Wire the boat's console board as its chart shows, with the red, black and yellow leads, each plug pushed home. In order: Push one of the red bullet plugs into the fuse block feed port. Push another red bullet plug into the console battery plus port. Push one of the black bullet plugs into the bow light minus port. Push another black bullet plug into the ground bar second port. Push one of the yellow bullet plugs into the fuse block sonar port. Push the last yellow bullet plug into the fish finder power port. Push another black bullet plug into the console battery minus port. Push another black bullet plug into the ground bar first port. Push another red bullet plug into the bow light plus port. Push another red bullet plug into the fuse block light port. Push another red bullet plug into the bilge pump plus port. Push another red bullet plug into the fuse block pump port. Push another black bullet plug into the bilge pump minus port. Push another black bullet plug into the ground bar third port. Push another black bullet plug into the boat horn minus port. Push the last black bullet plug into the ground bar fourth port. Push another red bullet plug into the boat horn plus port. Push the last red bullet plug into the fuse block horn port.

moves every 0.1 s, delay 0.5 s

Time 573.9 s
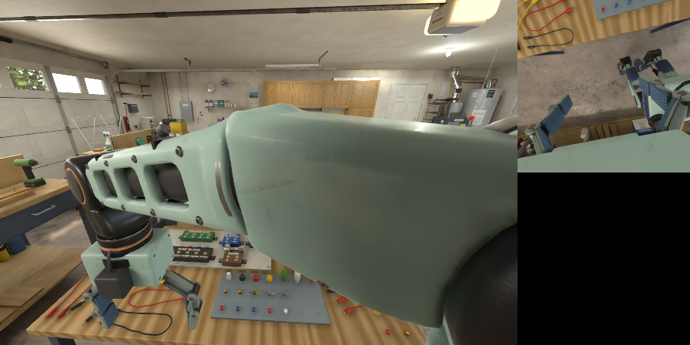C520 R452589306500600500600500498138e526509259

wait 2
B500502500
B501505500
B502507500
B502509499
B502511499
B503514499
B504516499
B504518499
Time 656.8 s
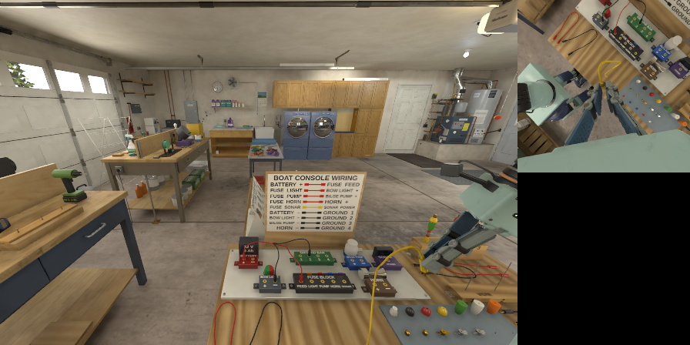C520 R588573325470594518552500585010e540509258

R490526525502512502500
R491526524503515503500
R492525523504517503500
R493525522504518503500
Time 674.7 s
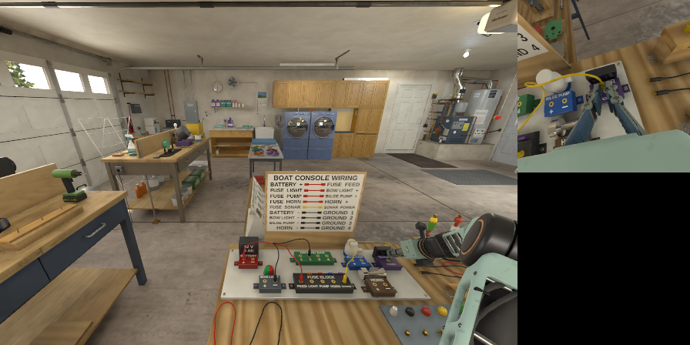C520 R644645404501575566600500498010e592548302

hold
R500503500
R500506499
R500509499
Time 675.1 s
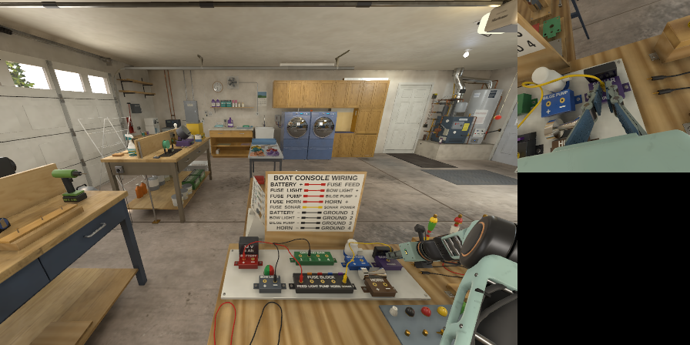C520 R644648405502575566600500498010e593549302

R500512499
R500513499
R500516499
R500517499
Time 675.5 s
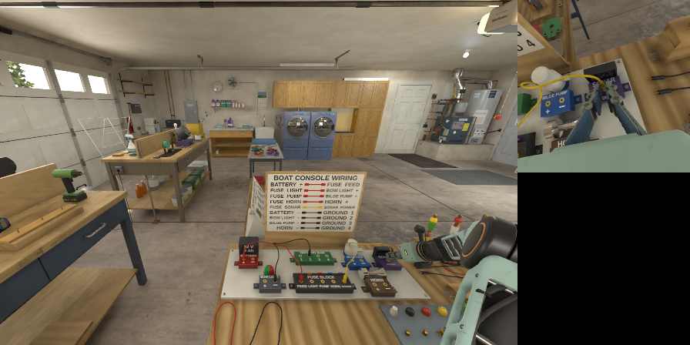C520 R644648405502575567600500498010e593550302

hold
R500509498
R500505499
R500501499
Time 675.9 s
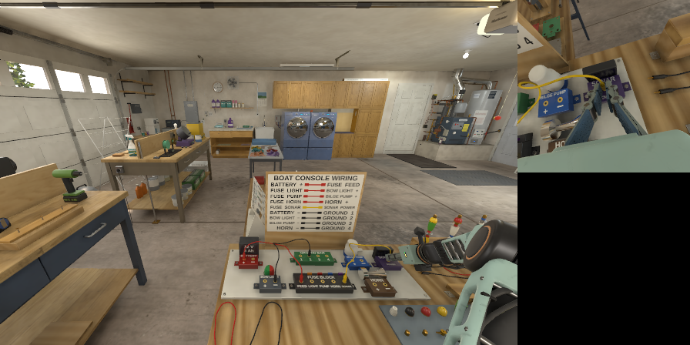C519 R644650405502574567600500498011e595551302

R500499499
R500498499
hold
hold
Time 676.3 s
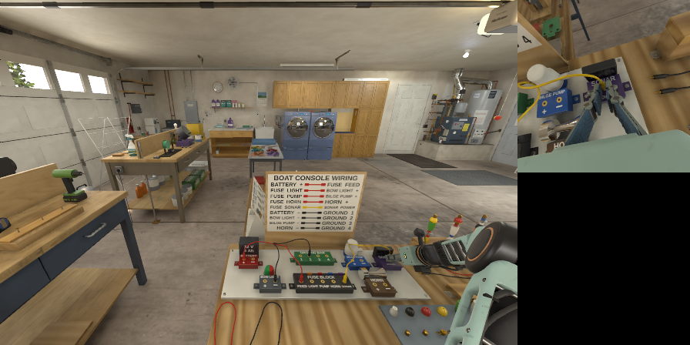C520 R644651405502574568600500498010e595551301

R500499500
hold
hold
hold
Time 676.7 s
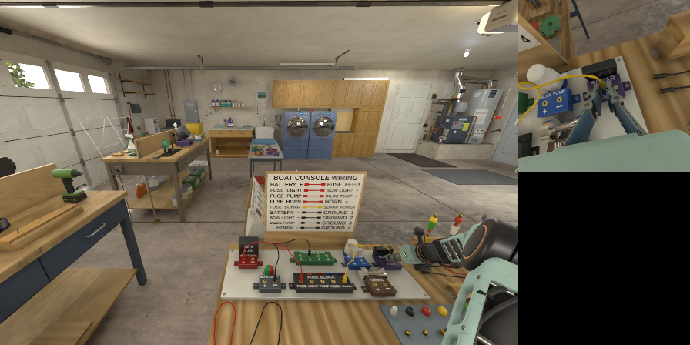C520 R644651404501575566600500498011e594551302

R500500499500500500515
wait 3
R500499500
hold
R500498500
R500494498
R499488495
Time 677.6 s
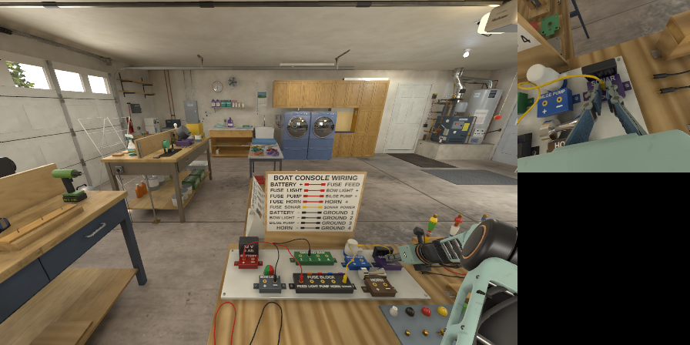C520 R644651404501575566600500498013e594551302

R498479492499501500500
R495471490496501500504
R488464488493502500500
R480462486490503501500
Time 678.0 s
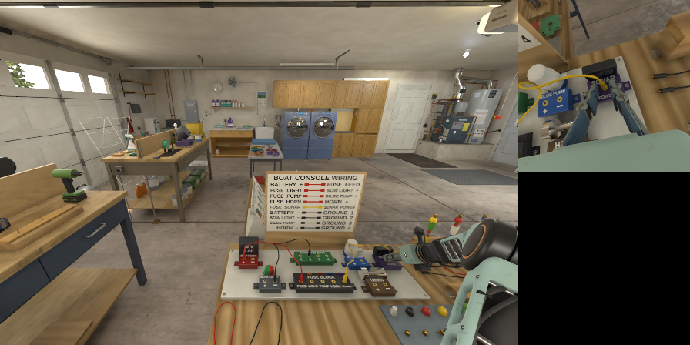C520 R644650404501575566600500498026e594551302

R472463483488504501500
R465468482487504501500
R460474481486504501500
R456478479485504502500
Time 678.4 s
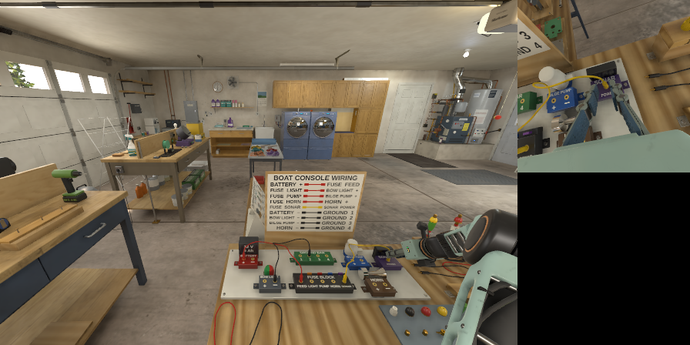C520 R642642401502576564600500497028e589544300

R453482478485504502500
R452485478486504502500
R450489479486504502500
R450491478485504503500
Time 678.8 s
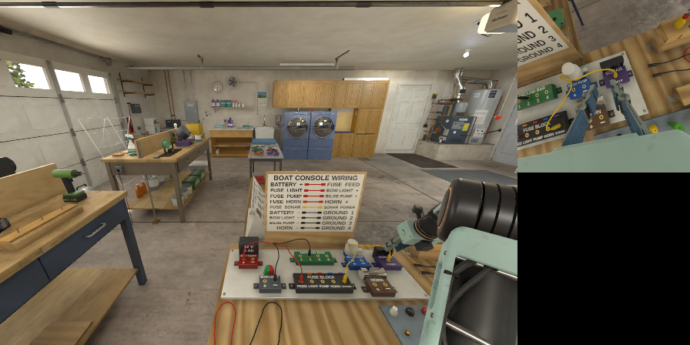C520 R631626394504586551600500491030e572531300

R450493478485504503500
R450495479486504503500
R450496479486504503500
R449498478485504504500
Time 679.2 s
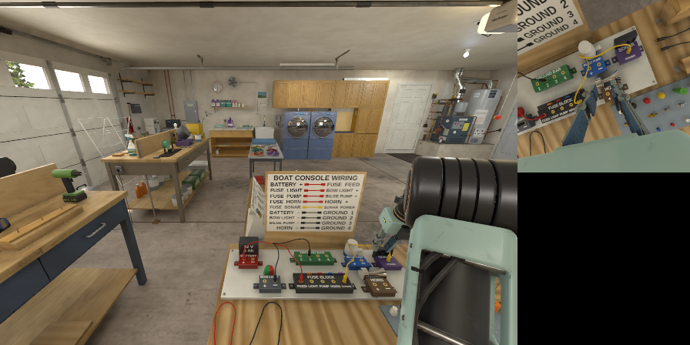C520 R611618385505594532599500485030e556522297

R448499478486504504500
R449501479486504504500
R449502479486504504500
R450504480486505504500
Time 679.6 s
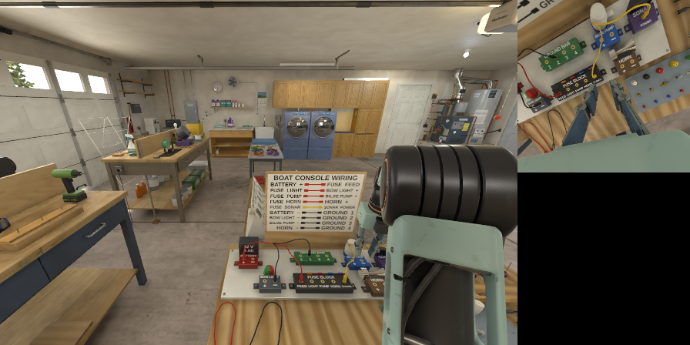C520 R590614376503599513598500479030e545518294

R450505479486505505500
R450506479487504505500
R450507479487504505500
R449509480487504506500
